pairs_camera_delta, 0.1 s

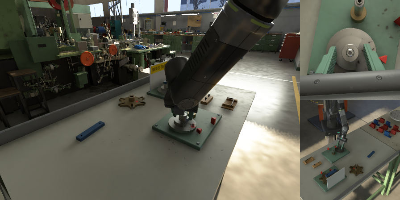R 127 59 592, 21 57 79, 92 16 -36, 50. Base. Camera 376, -1 -90 -43

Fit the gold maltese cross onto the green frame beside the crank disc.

position x=+0 y=-3 z=-1 rotation rx=+0.0 ry=+0.0 rz=-0.1 | base forward=+0 left=+0 turn_left=+0.0
